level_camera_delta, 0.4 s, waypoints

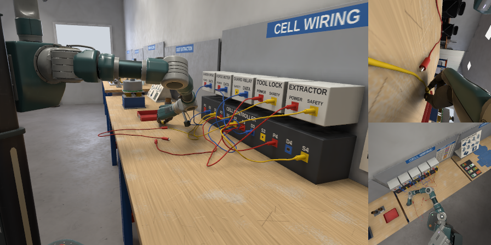R -108 327 1249, -19 61 77, -97 0 -23, 0, tips 15 40 124, 15 62 126, 7 44 67, -10 40 59, -21 40 54. Base. Camera 339, 0 25 97, 100 -1 0

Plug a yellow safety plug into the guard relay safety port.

R505420494499518499500t501516494i504477491m500500496r500501497l500500498 B500500500
